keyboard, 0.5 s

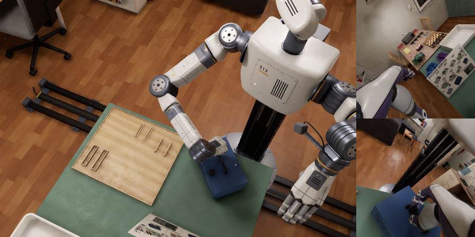R 187 1322 626, 4 100 3, 73 -5 68, 17, tips 15 31 124, 24 62 125, 6 64 125, -10 43 56, -22 42 51. L 335 884 285, 0 100 0, 62 0 79, 96, tips 15 12 123, 21 -106 124, 4 -106 125, -13 -107 122, -28 -104 102. Base. Camera 1487, 2 86 51, 100 -3 0

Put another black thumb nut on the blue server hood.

R> d89 f15 s31 q25 x15 thumb 0 1 -1 index 0 -1 0 middle 0 -1 -1
